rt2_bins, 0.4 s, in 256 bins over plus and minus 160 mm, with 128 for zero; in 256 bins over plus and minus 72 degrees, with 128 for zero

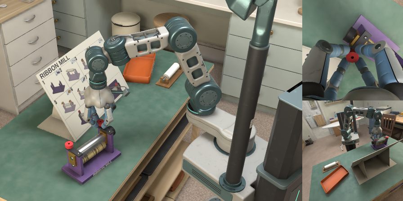R 402 366 138, 0 0 -100, 0 100 0, 22, tips 0 -21 157, 20 0 157, 0 20 157, -21 0 157. Base. Camera -579 1028 1090, 59 -55 -59, -67 -74 2

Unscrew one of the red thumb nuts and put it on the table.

0 128 128 128 128 128 215 243 128 128 128 128 128 128 128 128 128 128 128 128 128 128 128
